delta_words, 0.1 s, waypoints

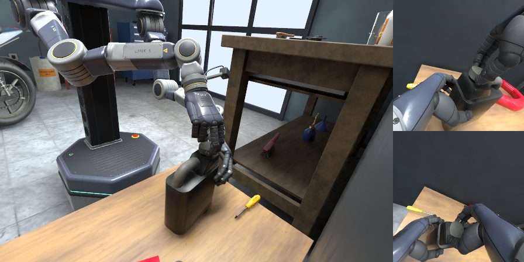R 48 251 436, 1 100 -1, 44 -1 -90, 34, tips 24 23 124, 22 73 125, 5 71 125, -10 43 56, -22 42 51. L 55 342 447, -56 49 -67, -76 3 65, 63, tips 24 -10 124, 23 -89 125, 4 -88 125, -12 -87 122, -27 -83 109. Camera 453, 4 43 90, 100 -8 0

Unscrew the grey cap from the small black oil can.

R down 2 near 1 ccw 5 close 16t485538483i500478494m500483493r501499500l501499500 L left 2 down 10 away 3 tipaway 1 cw 1 tipleft 1 close 14t495459489i497524498m501511499r500506500
